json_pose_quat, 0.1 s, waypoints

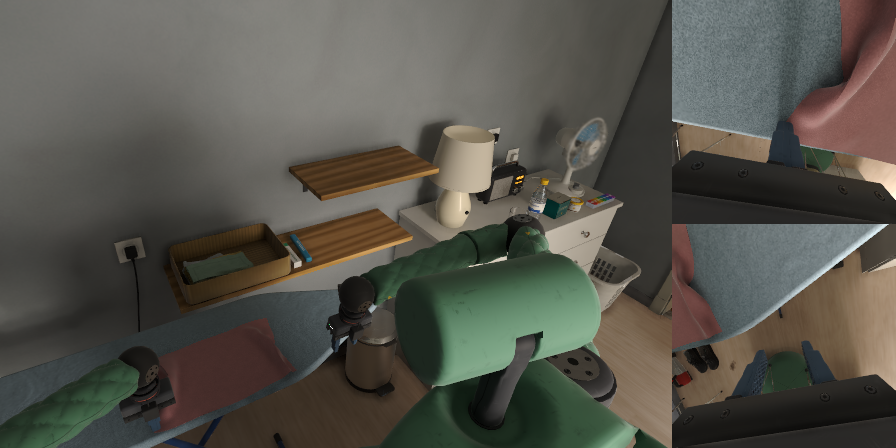R 570 -128 70, 18 0 -98, 0 -100 0, 49. L 624 370 -7, 0 0 -100, 0 -100 0, 0. Base. Camera -119 344 975, 72 -45 -53, -50 -86 4
{"right": {"position": [0.570, -0.128, 0.070], "rotation": [0.000, -0.996, 0.001, -0.088], "gripper": 0.049}, "left": {"position": [0.624, 0.370, -0.007], "rotation": [0.002, 1.000, 0.000, 0.000], "gripper": 0.000}, "base": [0.000, 0.000, 0.000]}

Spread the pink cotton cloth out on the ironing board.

{"right": {"rotation": [0.000, -0.996, 0.001, -0.093]}, "left": {"position": [0.624, 0.371, -0.007], "rotation": [0.001, 1.000, 0.000, 0.006]}}
